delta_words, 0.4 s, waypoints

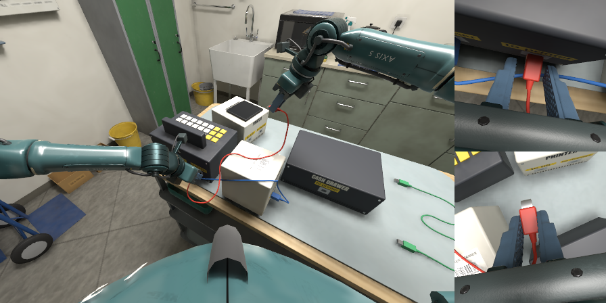R 149 278 476, -27 93 26, 69 -1 73, 17. L -114 482 371, 28 86 44, 85 -1 -52, 32. Base. Head 0 45. Camera 540, 0 71 71, 100 0 0

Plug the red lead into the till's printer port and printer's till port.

R left 9 down 113 away 36 tipaway 5 tipleft 5 close 8 L left 3 up 100 near 8 tipaway 0 open 1 B500500500
